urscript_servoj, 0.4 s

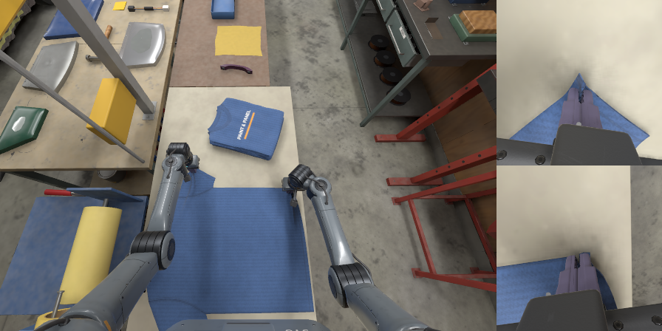R joints 6 5 -7 77 -38 -80 44, 438 -193 15, 0 0 -100, 1 -100 0, 4. L joints 21 1 2 56 -2 -77 1, 539 268 15, 1 0 -100, 1 -100 0, 4. Torso joints 614. Base. Head 0 69. Camera 216 0 901, 36 0 -93, 0 -100 0
servoj([0.1059, 0.0917, -0.1300, 1.3461, -0.6658, -1.4005, 0.7717]) # right
rq_move(243) # right
servoj([0.3698, 0.0239, 0.0331, 0.9818, -0.0353, -1.3457, 0.0094]) # left
rq_move(244) # left
set_torso([0.614])
set_base([0.000, 0.000, 0.0000])
set_head([-0.0003, 1.2008])

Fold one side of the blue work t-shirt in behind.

servoj([0.1052, 0.0890, -0.1250, 1.3471, -0.6683, -1.4032, 0.7707]) # right
rq_move(255) # right
servoj([0.3632, 0.0239, 0.0326, 1.0013, -0.0353, -1.3615, 0.0097]) # left
rq_move(255) # left
set_base([0.000, 0.000, -0.0002])
